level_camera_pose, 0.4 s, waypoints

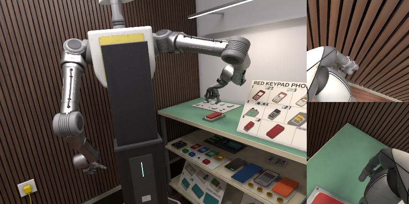R 359 363 1240, -10 99 -6, -52 0 85, 33, tips 14 17 125, 16 86 127, 7 47 80, -11 43 72. L -434 696 1114, 57 65 50, 81 -36 -46, 104, tips 9 10 133, 25 -112 135, 6 -113 135, -11 -113 131. Base. Camera 1319, -3 25 97, 99 11 0
R590591560490599494448500585033t500500500i500500500m500500500r500500500 L391674529557565550581464454104t500500500i500500500m500500500r500500500 B500500500

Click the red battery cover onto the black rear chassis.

R589585563491599495448500585053t497486509i500513508m500500501r500501499
